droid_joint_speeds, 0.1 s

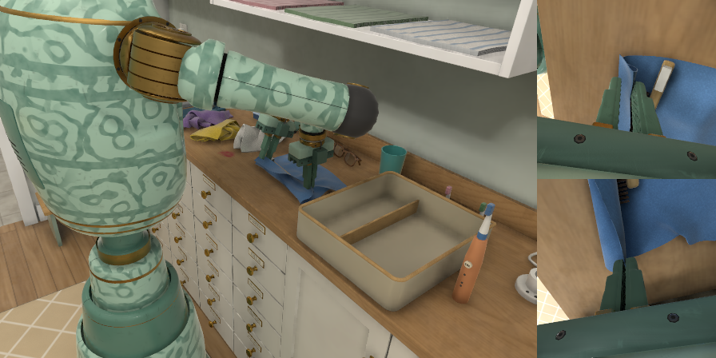R joints 79 33 -101 96 -132 86 -45, 454 -152 53, 1 -1 -100, 100 -6 1, 2. L joints 56 2 -53 55 104 -137 -2, 469 64 41, -35 2 -94, 93 -9 -35, 14. Torso joints 388. Base. Camera -200 -851 600, 52 70 -49, 81 -58 3

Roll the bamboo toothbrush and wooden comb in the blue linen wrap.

[0.00, 0.00, 0.00, 0.00, 0.00, 0.00, 0.00, 0.97, -0.23, 0.36, -0.02, 1.06, -0.36, 0.20, 0.19, 0.87, 0.000, 0.000, 0.000, 0.00]
